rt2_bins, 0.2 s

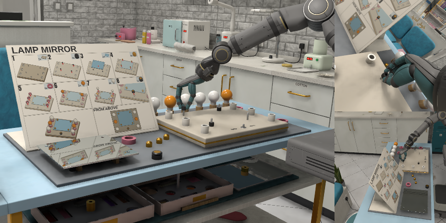R 555 251 914, -6 13 -99, 90 44 0, 6, tips 12 28 104, 21 49 106, 5 43 105. Base. Camera -532 1096 1234, 79 -56 -24, -57 -82 4

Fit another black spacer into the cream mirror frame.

0 128 128 124 128 128 128 255 128 128 128 128 128 128 128 128 128 128 128 128
